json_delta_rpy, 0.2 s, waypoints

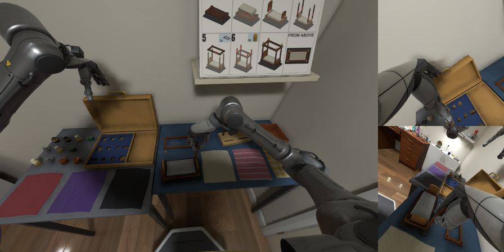R 482 -65 142, -9 7 -99, 4 100 7, 3, tips 16 38 134, 26 58 136, 7 57 134, -11 45 65. L 619 320 372, 0 0 -100, -100 0 0, 104, tips 9 10 133, 25 -112 135, 7 -113 135, -11 -113 131. Base. Head -4 45. Camera 137 -5 631, 70 -5 -71, -7 -100 0

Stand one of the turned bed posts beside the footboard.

{"right": {"position": {"x": -0.3, "y": -0.3, "z": -2.7}, "grip": 0.00, "thumb": {"thumb_x": -0.7, "thumb_y": 4.6, "thumb_z": -1.3}, "index": {"index_x": -1.1, "index_y": -3.8, "index_z": -1.3}, "middle": {"middle_x": -0.3, "middle_y": -0.1, "middle_z": 0.5}, "ring": {"ring_x": 0.0, "ring_y": 0.7, "ring_z": -1.5}}, "left": {"position": {"x": -0.4, "y": -0.3, "z": 0.3}, "rotation": {"roll": 0.1, "pitch": -0.1, "yaw": 0.0}}, "base": {"forward": -0.1, "left": 0.0, "turn_left": 0.0}}
